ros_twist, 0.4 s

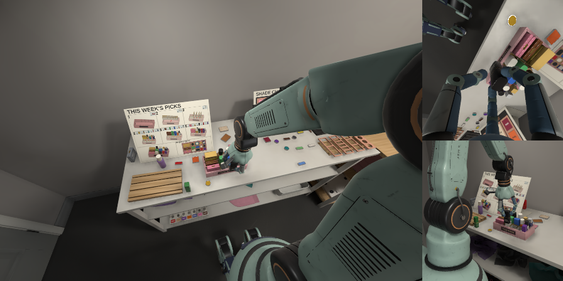R 324 12 157, 9 0 -100, 100 0 9, 32, tips 0 -20 147, 24 12 148, -23 12 148. Base. Camera 47 191 693, 62 -16 -77, -25 -97 0

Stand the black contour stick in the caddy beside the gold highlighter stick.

twist: {linear: {x: 0.085, y: -0.030, z: 0.050}, angular: {x: -0.01, y: -0.01, z: -0.07}}
gripper: {position: 0.017}
thumb: {thumb_x: 0.000, thumb_y: 0.000, thumb_z: 0.000}
index: {index_x: 0.000, index_y: 0.000, index_z: 0.000}
middle: {middle_x: 0.000, middle_y: 0.000, middle_z: 0.000}
cmd_vel: {linear: {x: 0.000, y: 0.000}, angular: {z: 0.000}}
